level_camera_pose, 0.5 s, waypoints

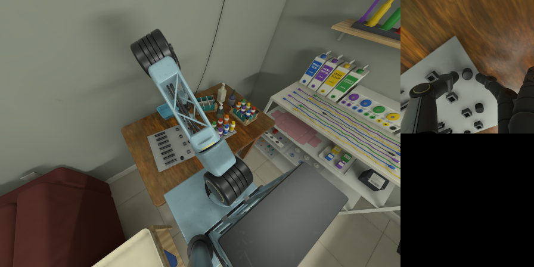R -110 907 688, 1 100 0, 99 -1 -15, 37, tips 0 -31 176, 30 124 157, 0 29 178, -30 124 157. Camera 948, 0 82 57, 100 0 0
R472727422501600500599499485037t500500500i500500500m500500500r500500500

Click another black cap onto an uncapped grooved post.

R472729422500600500599500485032t500503500i500499501m500496500
